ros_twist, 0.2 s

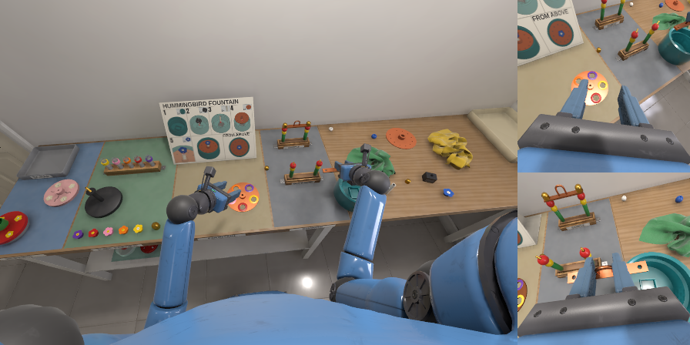R 566 -383 206, 77 -1 -64, -2 -100 0, 29. L 481 52 241, 59 -49 -65, -64 -77 0, 50. Base. Camera 101 -5 891, 56 -6 -83, -11 -99 0

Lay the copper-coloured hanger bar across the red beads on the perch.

right_twist: {linear: {x: 0.000, y: 0.000, z: 0.000}, angular: {x: 0.00, y: 0.00, z: 0.00}}
right_gripper: {position: 0.000}
left_twist: {linear: {x: 0.000, y: 0.000, z: 0.000}, angular: {x: 0.00, y: 0.00, z: 0.00}}
left_gripper: {position: 0.050}
cmd_vel: {linear: {x: 0.005, y: 0.225}, angular: {z: -0.01}}
